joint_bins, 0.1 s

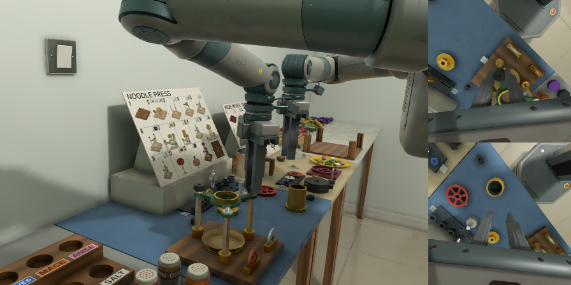R joints 79 51 -87 138 81 -91 48, 414 -222 190, 0 0 -100, -61 79 0, 32. L joints 95 19 -111 125 -97 71 -26, 427 33 159, 0 0 -100, -73 68 0, 26. Torso joints 789. Base. Camera 151 808 449, 44 -87 -22, -89 -46 5

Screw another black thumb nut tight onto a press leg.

129 128 128 128 129 128 128 63 131 127 126 127 132 126 86 0 127 128 128 128
